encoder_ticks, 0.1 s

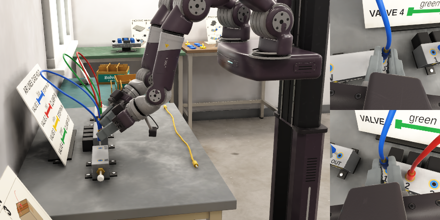R joints -24 54 43 65 -3 -37 1, 592 57 98, 73 36 -57, 44 -90 0, 13. L joints 9 45 55 66 -35 -41 11, 593 187 99, 76 -26 -59, -32 -95 1, 12. Torso joints 870. Base. Camera 581 1440 532, -14 -95 -28, -99 15 -1
1773,2663,2533,2786,2014,1630,2063,13,2150,2556,2672,2796,1647,1580,2178,12,870,0,0,2048

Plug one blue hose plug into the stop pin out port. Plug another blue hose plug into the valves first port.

1773,2663,2533,2786,2015,1630,2062,0,2150,2556,2672,2796,1647,1580,2178,0,870,0,0,2048
